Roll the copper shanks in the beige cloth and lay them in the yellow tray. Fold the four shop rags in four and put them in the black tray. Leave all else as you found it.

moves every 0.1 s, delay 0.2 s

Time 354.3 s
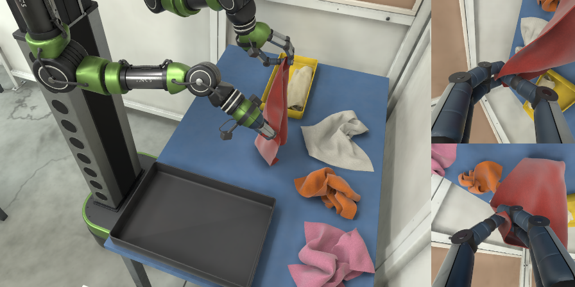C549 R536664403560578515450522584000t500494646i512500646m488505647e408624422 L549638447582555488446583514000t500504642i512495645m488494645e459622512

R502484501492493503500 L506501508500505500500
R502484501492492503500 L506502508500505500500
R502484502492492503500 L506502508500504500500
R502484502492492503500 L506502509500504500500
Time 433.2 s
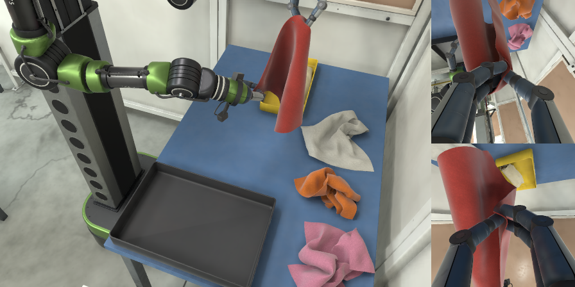C549 R528653431558555560425508565000t500494645i512504647m488504646e397623424 L555609444498581442586471457000t500505646i512497646m488495648e476619512

R492498484488500503500 L497511512502494499500
R494497484488500503500 L497511512502493499500
R494496484488500502500 L497511512502493499500
R495495485488499502500 L497511512502494498500
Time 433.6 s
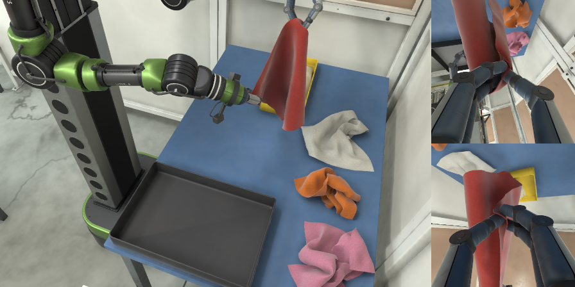C549 R525654425556564552424514564000t500494645i512504647m488504646e395623424 L555613448504582444588471463000t500505646i512497646m488495648e471620514

R495493486487499502500 L496510512502494498500
R497492486487499503500 L496510512502494498500
R498490487488500503500 L497510512502493499500
R499490487488500503500 L497511512502493499500
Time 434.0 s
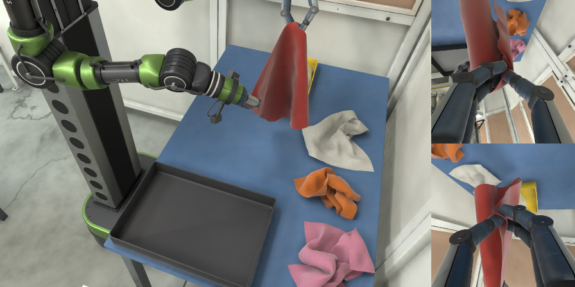C549 R523653420554572543423521561000t500494645i512504647m488504646e395623424 L554617452509584446590470469000t500505646i512497646m488495648e466622517

R499488488488500502500 L498511512502493499500
R500487489488500502500 L497511512502494499500
R500486490488500502500 L497511511502494498500
R502485491488500502500 L497511512502494498500
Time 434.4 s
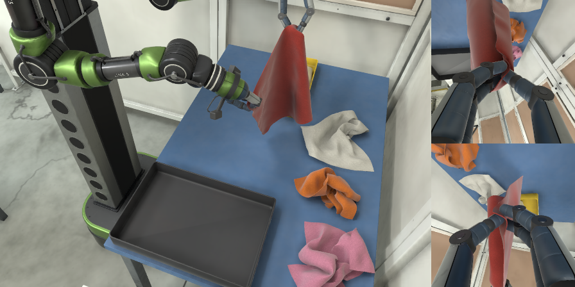C549 R523650415551579533423527557000t500494645i512504647m488504646e397623424 L554621455514584448592469475000t500505646i512497646m488495648e461623519

R503484491487500502500 L497511512501493498500
R504483492487499503500 L497510512501493499500
R505482494488499503500 L497511512502493499500
R506481495488500503500 L497510511502494499500
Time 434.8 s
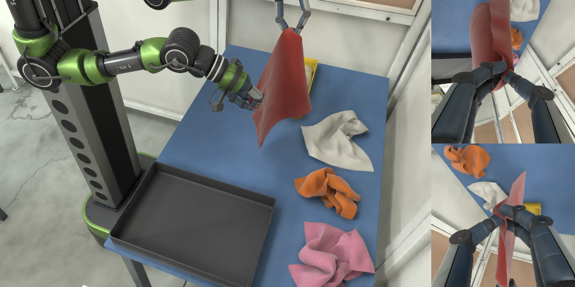C549 R523645412549584522422532553000t500494645i512504647m488504646e399623423 L553624459519585451593468481000t500505646i512496646m488495648e457623521

R507480496488500502500 L497511511502494499500
R507481498488500502500 L497510511502494498500
R507481499489499502500 L497510511502494498500
R507482500490500502500 L497509510502494499500
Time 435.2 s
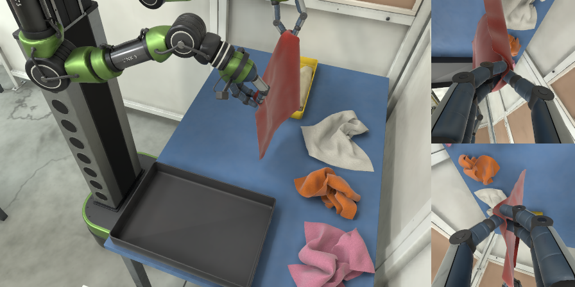C549 R526640409546588510420537548000t500494645i512504647m488504646e404624422 L553628463523586454594468487000t500505646i512496646m488495648e452624523

R506484500491500502500 L497507508501495499500
R505488501493500501500 L498506507
R503492501
L499501502500499500500
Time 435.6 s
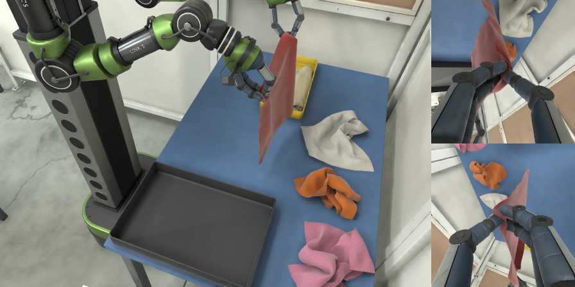C549 R528634409544590499419540543000t500494645i512503646m488504646e409624422 L553631466528586458594466493000t500505646i512496646m488495648e449624524

hold
hold
hold
hold
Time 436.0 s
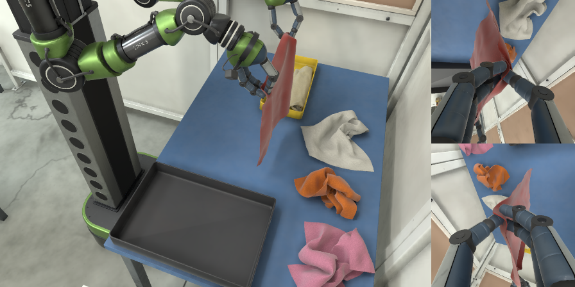C549 R529632409544590496419541542000t500494645i512503646m488504646e411624422 L552632467529586458594466494000t500505646i512496646m488495648e448624525

hold
hold
hold
hold
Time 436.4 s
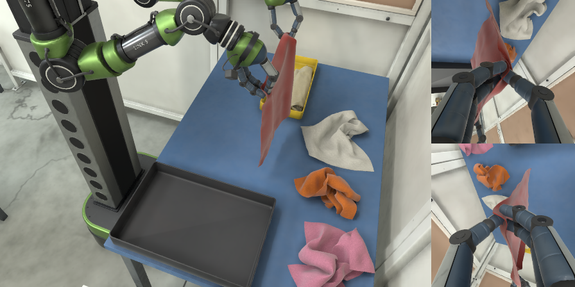C549 R529632409544590496419541542000t500494645i512503646m488504646e411624422 L552632467528586458594466494000t500505646i512496646m488495648e448624525

hold
hold
hold
hold
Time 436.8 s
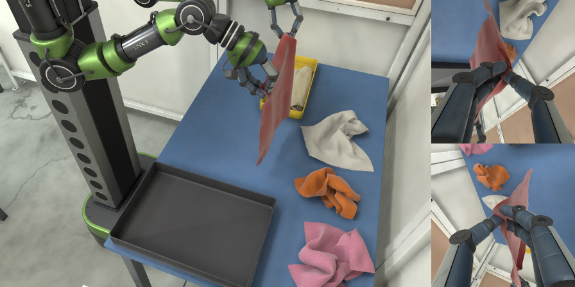C549 R529632409544590496419541542000t500494645i512503646m488504646e411624422 L552632467528586458594466494000t500505646i512496646m488495648e448624525

hold
hold
R498505500500500501500 L499505501
R497511499 L498511501
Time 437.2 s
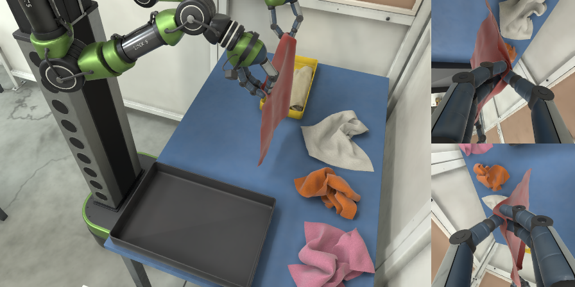C549 R529632409544590496419541542000t500494645i512503646m488504646e411624422 L552632467528586458594466494000t500505646i512496646m488495648e448624525

R496519499500500502500 L497519501501500501500
R495524499501500502500 L495524501501500502500
R493526500501500502500 L493527501501501503500
R491527500501500503500 L491528502501501503500
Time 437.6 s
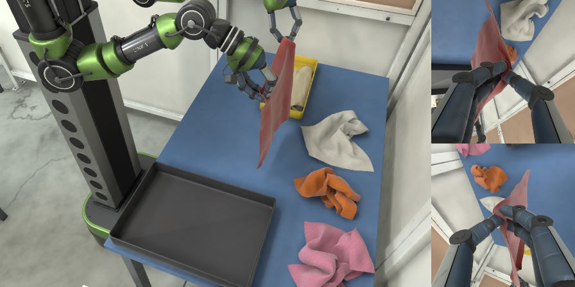C549 R529636409542590496418540542000t500494645i512503646m488504646e410624422 L552636467528587459594467494000t500505646i512496646m488495648e446624525

R489527502 L490526503501501502500
R486527503501499503500 L488526505501501502500
R484525504 L485524506501500502500
R482523505501499502500 L483523507501500502500
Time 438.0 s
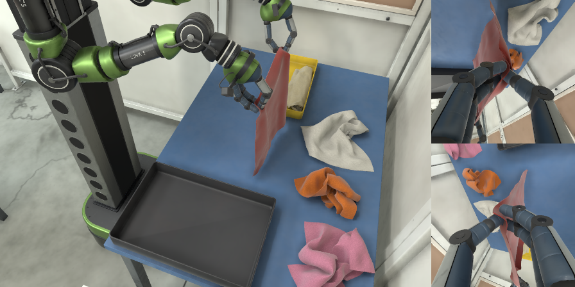C549 R526646409540592497417537542000t500494645i512503646m488504646e406624422 L550645468525588459595470493000t500505646i512496646m488495648e444624527

R481522506501500502500 L481522507501500502500
R479521507 L479521508
R477520508501500502500 L477520509501501502500
R476519509 L476519510
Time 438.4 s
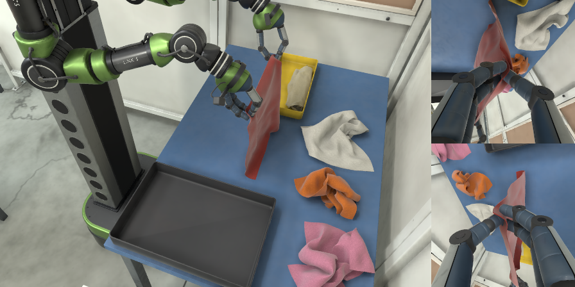C549 R520653411538593499416535542000t500494645i512503646m488504646e401624422 L544653470523589460596472492000t500505646i512496646m488496648e438623529

R475518510501500502500 L475518510500501502500
R474518510 L475518510500501502500
R474517510501499502500 L475517510
R474517510 L474517510501501502500
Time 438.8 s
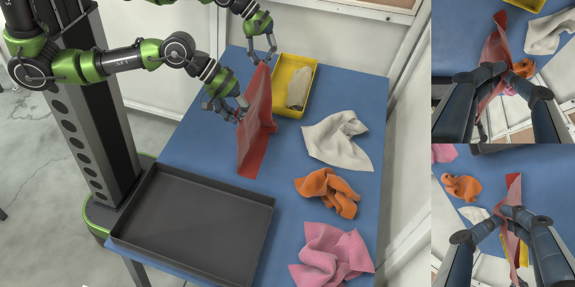C549 R513660414536593500415533542000t500494645i512503646m488504646e393623422 L537660473521590461596474491000t500505646i512496646m488496648e431622532

R474517510501499502500 L473517511
R473517510501500503500 L473517511501501502500
R473517510501500503500 L474516511501501503500
R473517510501500504500 L474516511501501504500
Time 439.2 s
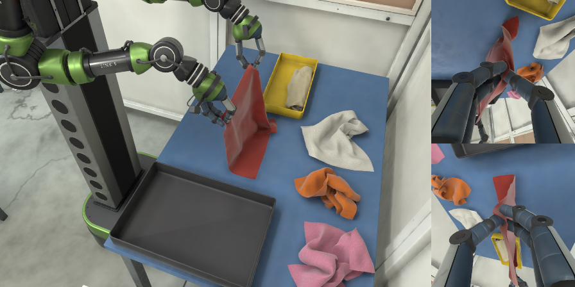C549 R505666417534594501414531542000t500494645i512503646m488504646e385621421 L529666476519590461597476490000t500505646i512496646m488496648e424620536

R474516510501499504500 L474516511502501504500
R474516510502499504500 L473516511502501504500
R473516510502499504500 L473516510502501504500
R473516511502499504500 L473515510501501504500
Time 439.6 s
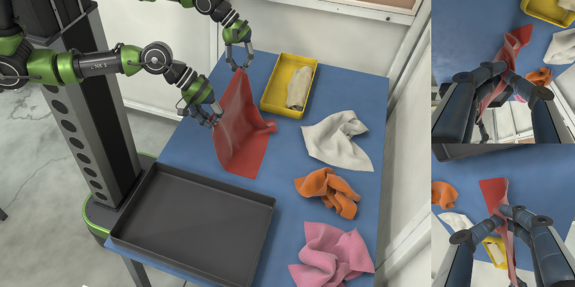C549 R496671420530595502413527542000t500494645i512503646m488504646e379619420 L520671480515591462597480489000t500505646i512496646m488496648e418617539

R473515511501499504500 L473515510501501504500
R473515511501500504500 L474515511501502504500
R473515510501500504500 L474515511501502504500
R474515510502500504500 L474515511502502503500
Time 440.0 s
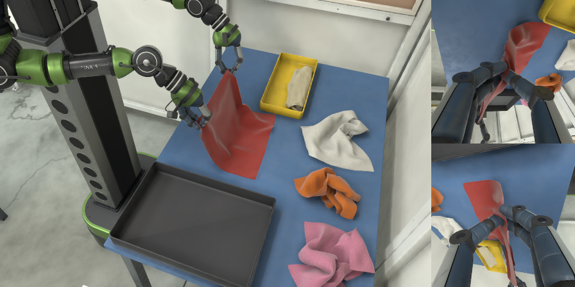C549 R488676424526597504412522541000t500494645i512503646m488504646e373617417 L511676483510593464598484487000t500505646i512496646m488496648e412615542

R477513508502499503500 L478513509501501503500
R482510507502499503500 L482510507
R489506504 L489506505501500502500
hold
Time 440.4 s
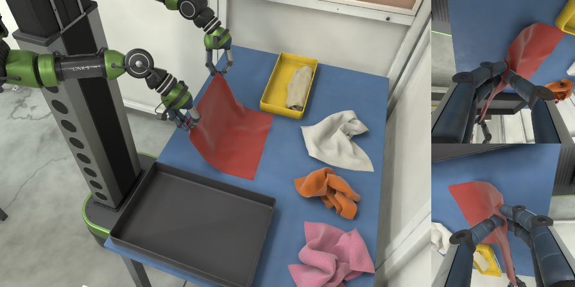C549 R479681427522597506411518542000t500494645i512503646m488504646e369615414 L503681486506593465598488485000t500505646i512496646m488496648e407612544

hold
hold
R500500500 L500500500
hold
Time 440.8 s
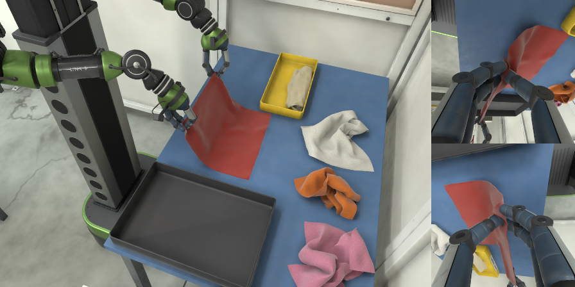C549 R477682428521598506410516541000t500494645i512503646m488504646e368614413 L501682487505594466598489485000t500505646i512496646m488496648e405611544

hold
R504501498500500502500 L504501498501501501500
R510502496501500504500 L509502496502501503500
R519504493502499506500 L517504494503502506500
R525505491503499508500 L523505492504503508500
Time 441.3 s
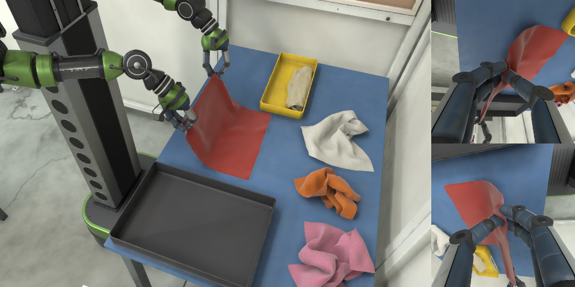C549 R478682428520598506410515541000t500494645i512503646m488504646e368615413 L502682487505594466598490485000t500505646i512496646m488496648e406611544

R529506489504498510500 L527506491505504509500
R530507488505498511500 L528507490506504510500
R530508488505498511500 L529508490506503510500
R530509488504498510500 L528509490506503510500
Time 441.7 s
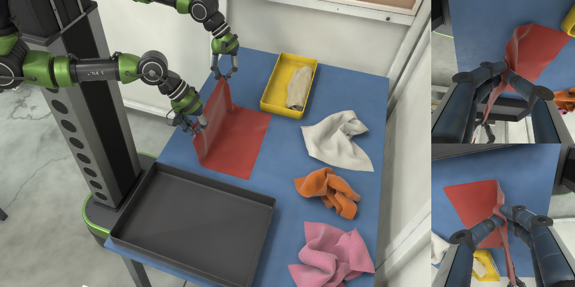C549 R485684425511599510409506541000t500494645i512503646m488504646e377619419 L509684484495595471598499481000t500505646i512497646m488496648e415616539

R529510488504499510500 L528510490506503509500
R529511488504499510500 L528510489506503509500
R528512488504499510500 L528511490506503509500
R527513489504498510500 L528512490506503509500
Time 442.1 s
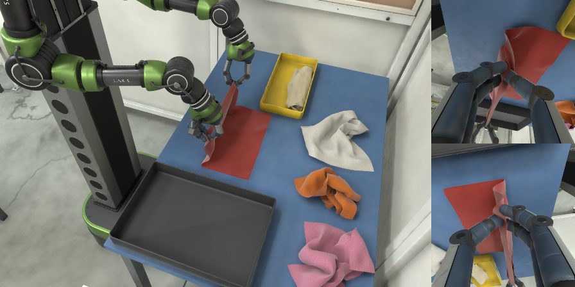C549 R495688421498599516408492539000t500494645i512503646m488504646e392622422 L518687481484596477597511478000t500505646i512497646m488496648e429621533

R526514489503498509500 L527514491505503508500
R525515490503498508500 L526515491505502507500
R524517490503499507500 L524517491504502506500
R523519490503499507500 L523519491504501505500
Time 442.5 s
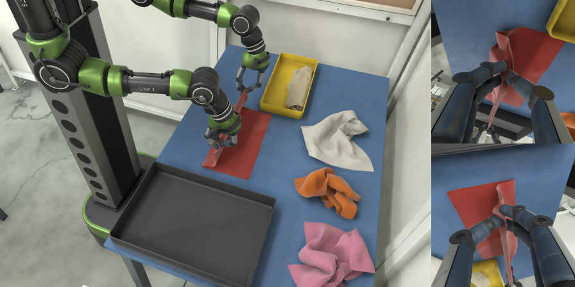C549 R505693417486597520409479536000t500494645i512503646m488504646e412624421 L528693477473595485594523476000t500505646i512497646m488496648e448624525

R522520490502499506500 L522520492503501504500
R522521491502499506500 L521521492503501504500
R521522492502499506500 L520522493503501504500
R519523492502499506500 L519523493504501504500
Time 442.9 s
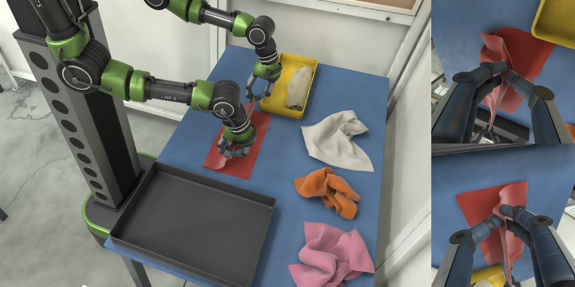C549 R512699414479595523410472534000t500494645i512503646m488504646e422623420 L535698475468594489593529476000t500505646i512497646m488496648e457623520

R517524492502500505500 L518524494503501503500
R515525493502500504500 L516525495502501503500
R511522495 L512522496501501502500
R508517496501500502500 L508518498501500502500
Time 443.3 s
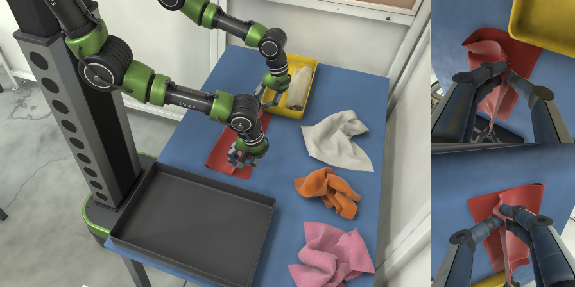C549 R518707412472593525412465533000t500494645i512503646m488503646e436619417 L541707472463593493591534476000t500505646i512497646m488496648e469621515

R504510498 L504511499
hold
R499501500
L499499501
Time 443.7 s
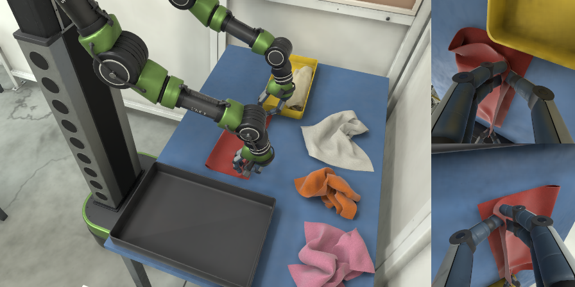C549 R521712411470592526413462532000t500494645i512503646m488503646e446615415 L544712472461592494590537476000t500505646i512497646m488496648e478618511

hold
hold
R499502500 L500502500
R500505499500499499500 L500505500
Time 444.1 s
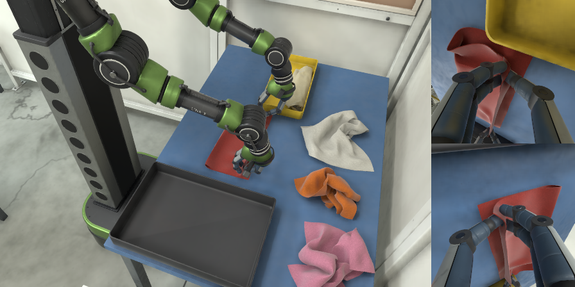C549 R521712411470592526413462533000t500494645i512503646m488503646e446615415 L544712472461592494590537476000t500505646i512497646m488496648e478618511

R500507499 L500507500
R500507499 L500507500500501500500
R500505500
hold
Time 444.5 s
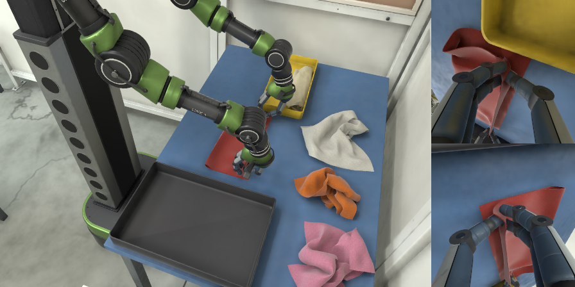C549 R521714411470592526413463532000t500494645i512503646m488503646e447615415 L544714471461592494590537476000t500505646i512497646m488496648e479618511

hold
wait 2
Rt500518490i500486493m500488494 Lt500479488i500513494m500517491
Rt500505496i500499497m500500498 Lt500494494i500500498m500503496
Rt500489500i500511500m500513501 Lt500512499i500488501m500486500
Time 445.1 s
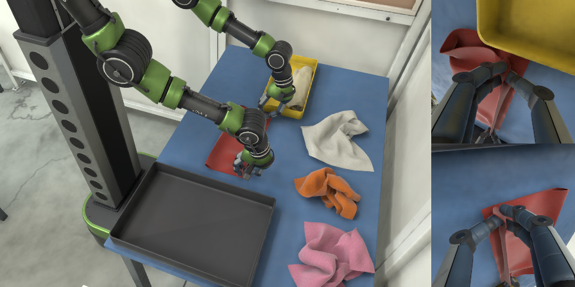C549 R522715411471592526413463532000t500494645i512503646m488503646e449614415 L544715471461592495590537475000t500505646i512497646m488496648e480617510

Rt500485500i500517500m500517501 Lt500513499i500484501m500487499
Rt500482501i500519501m500518501 Lt500518501i500481502m500482500
R499499500t500490501i500511501m500510501 Lt500511501i500489501m500490500
Rm500504500 Li500495500
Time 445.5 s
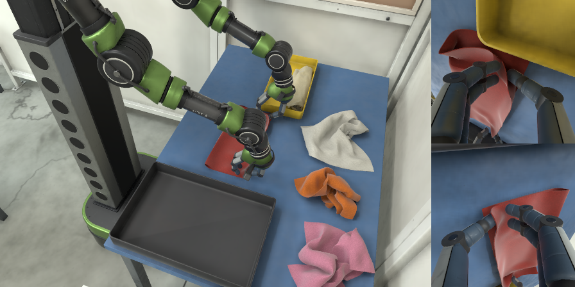C549 R522715410470592526413463532015t500483645i512515646m488516646e449614415 L544715472461592495589537475013t500516645i512485646m488485647e480617510

hold
L500500500
L500500500
Rt500498501
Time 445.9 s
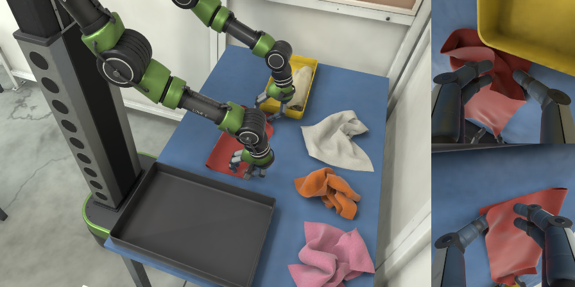C549 R522715410471592526413463532028t500477645i512522647m488522646e449614415 L544715472461592495590537475028t500523645i512477646m488478647e480617510

Lt500502500
hold
Rt500497501 Lt500503500
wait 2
R501496499t500497501 L501496499t500502501
R503491499 L503491498501499499500
R505483499499500500500t500497501 L505484497
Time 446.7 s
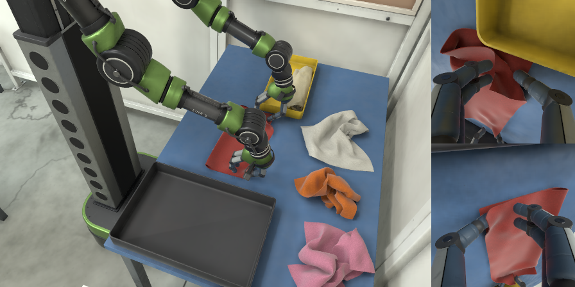C549 R522715410471592526413463532028t500477645i512522647m488522646e449614415 L544715472461592495590537475029t500523645i512477646m488478647e480617510

R505478500499501498500t500500499 L505479496500499498500t500499500
R503474502498501495500t500501499 L503475496498499495500
R500473504497501493500t500502499 L500473497497499493500
R498472506496501491500t500501500 L497472498497498492500
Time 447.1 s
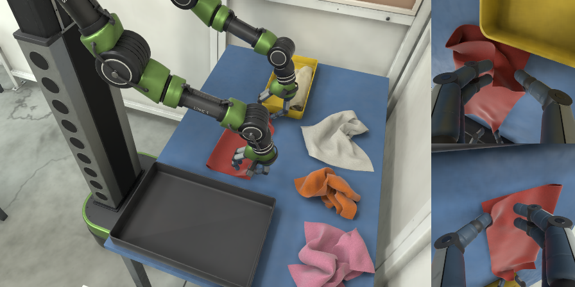C549 R524710410472593525412464533030t500475646i512522647m488522646e447615415 L546710470462592495590536476030t500525646i512477646m488478647e479618510

R498472507496502490500 L497471498497498492500
R497472507496502490500 L498472497497498492500
R498473506496502490500 L498473497496498492500
R498477505497501492500 L498477498497498493500
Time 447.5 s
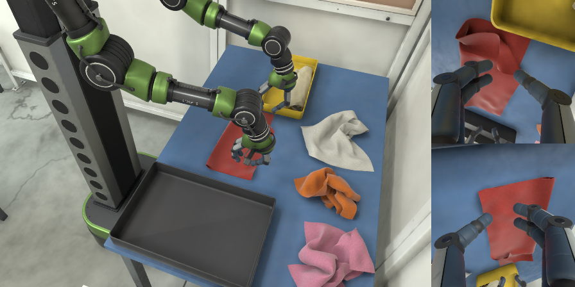C549 R524701412482596521410475535029t500476645i512522647m488522646e437619417 L546701469471595491594526477029t500524646i512477646m488478647e471620514

R499482504498501493500 L498482498497499494500
R499489503 L498488499
R499494501499500498500
L499497500500500499500
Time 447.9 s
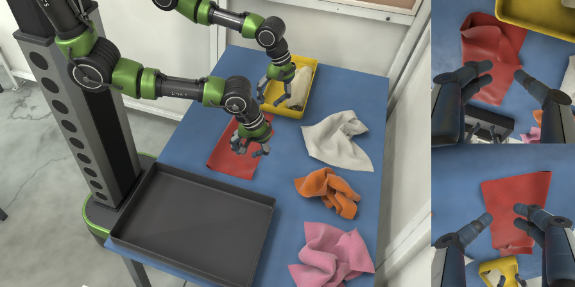C549 R524694413491598518409485537029t500476645i512522647m488522646e428621419 L546694469479597487596518478029t500524646i512477646m488478647e465622517

R499499500
hold
hold
L497500499501500500500t500508500i500492500m500491500
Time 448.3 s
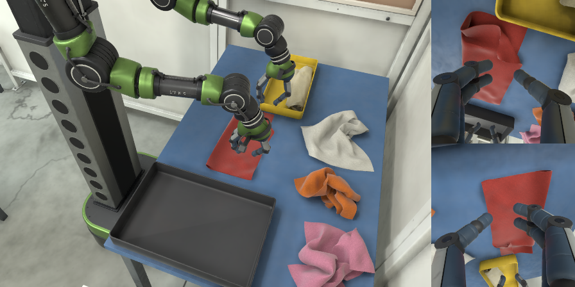C549 R524693413492598518408486537029t500476645i512522647m488522646e427622420 L546694468480597486596517478029t500524646i512477646m488478647e463622517

L495501497502500501500t500517500i500483500m500483500
L492502495504501502500t500522500i500478500m500478500
L490503493505502502500
L488503492506502503500
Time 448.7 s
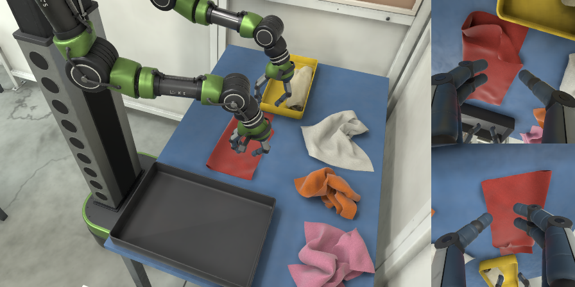C549 R524693413492598518408486537029t500476645i512522647m488522646e427622420 L545694468479597488596518478051t500535646i512467647m488467647e463622517

L488503491506502503500
L487503491506502503500
L487503491506502503500
L486504491506502503500
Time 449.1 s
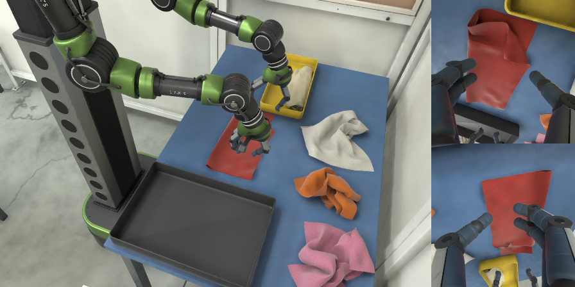C549 R524693413492598518408485537029t500476645i512522647m488522646e427622420 L542695465476597495595522477075t500547646i512454647m488455647e464622515

L487504491506502503500
L487503491506503503500
L488503492506503503500
L487504492506502503500
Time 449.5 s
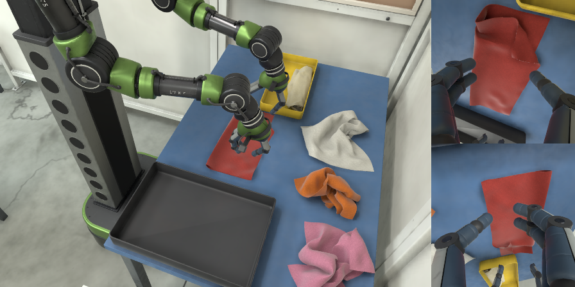C549 R524693413492598518408486537029t500476645i512522647m488522646e427622420 L538696463473596502593527477076t500547646i512454646m488454647e465622513

L488505492506502503500
L489507493505502502500
L491508494504502502500
L492511495503501501500
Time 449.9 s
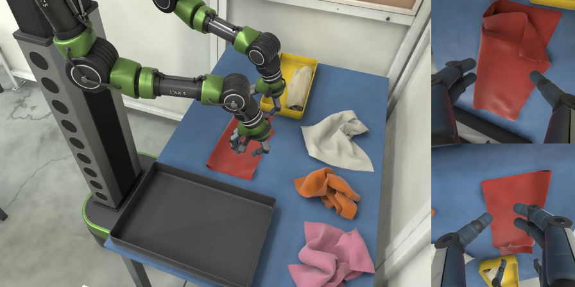C549 R524693413492598518408486537029t500476645i512522647m488522646e427622420 L534698460470595509592532476076t500547646i512454646m488454647e467621511

L494513496
L495516497
L496517498
L497518498
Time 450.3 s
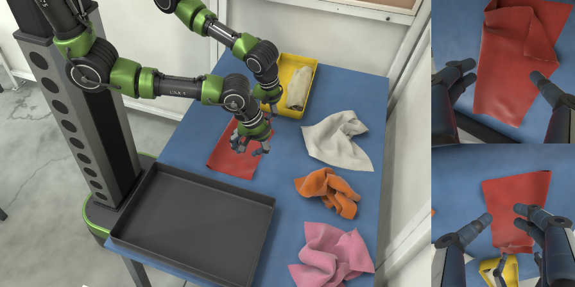C549 R524693413492598518408486537029t500476645i512522647m488522646e427622420 L531702459469594513591534476076t500547646i512454646m488454647e468620508

L497518498
L497515498
L498512499
L498507500
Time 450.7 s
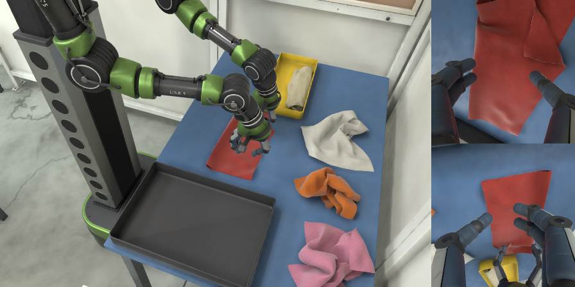C549 R524693413492598518408486537029t500476645i512522647m488522646e427622420 L531708458468594513591534476076t500547646i512454646m488454647e469620507

hold
hold
hold
R499501502 L500498501499500499500t500496500i500504500m500504500
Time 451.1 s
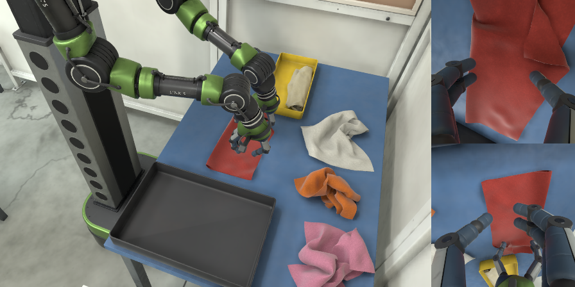C549 R524693413492598518408486537029t500476645i512522647m488522646e427622420 L530710457469594513591534476076t500547646i512454646m488454647e470619506

R498502504499500499500 L501497502499501498500t500495500i500505500m500505500
R496505506498500499500 L502495504498501495500i500505500
R495506507497500498500 L503494506497501493500t500495500i500505500m500505500
R494507508496500498500 L503493507497501492500i500503500m500503500
R494507509496500498500 L504492507497501492500t500490498i500508499m500508499
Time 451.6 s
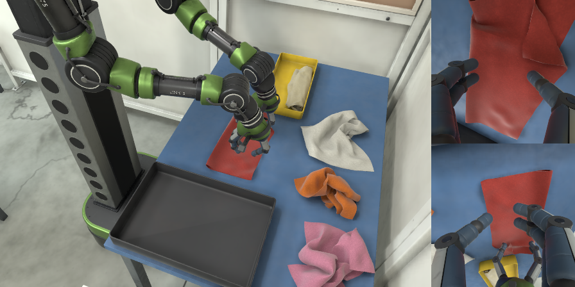C549 R523694414492598517408486537029t500476645i512522647m488522646e427622420 L531710458471595512592532475068t500543646i512458646m488458647e469620507

R494507509496500498500 L504493507497501492500t500497500i500503500m500503500
R494507509496500498500 L504493506496501492500t500501500i500499500m500499500
R494508508496500498500 L504493506496501492500i500497501
R494508509496500498500 L504492507497501492500m500498500
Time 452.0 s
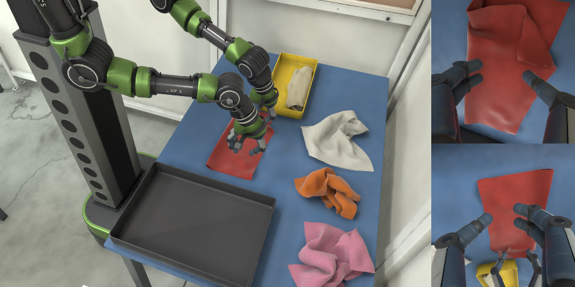C549 R522697417494599513408490538029t500476645i512522647m488522646e424622421 L532708460479597509594523473054t500536645i512464646m488464646e464622512

R494508509497500498500 L504492507497501492500
R494507509497500498500 L504493507497501492500
R495507509496500498500 L504493506496501492500
R495507508496500498500 L503495506496501492500
